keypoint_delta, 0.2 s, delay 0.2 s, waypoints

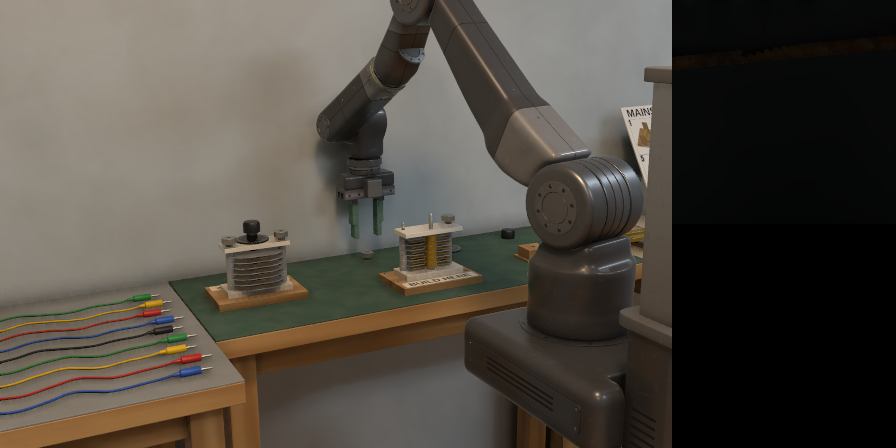R 49 433 1640, 0 100 0, 92 0 40, 40. Base. Camera 494, -1 25 97, 100 3 0

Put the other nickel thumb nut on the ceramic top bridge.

R501511499499500502500500501 B501500500
